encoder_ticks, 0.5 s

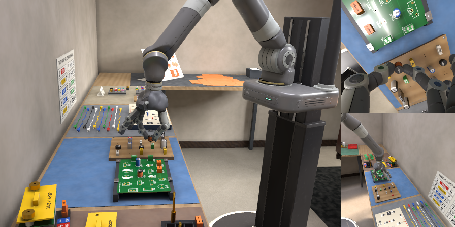R joints -3 37 -9 106 -5 41 31, 597 -42 96, 3 -3 -100, 65 -76 4, 14, tips 0 -19 176, 30 107 170, 0 19 178, -30 110 168. Torso joints 801. Base. Camera 1043 994 518, -43 -85 -29, -90 44 3
2010,2466,1951,3259,1993,2518,2398,14,0,-19,176,30,107,170,0,19,178,-30,110,168,801,0,0,2048

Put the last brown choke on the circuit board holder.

1911,2566,1950,3079,1968,2617,2481,0,0,-15,174,30,106,171,0,13,176,-30,106,171,802,0,0,2048
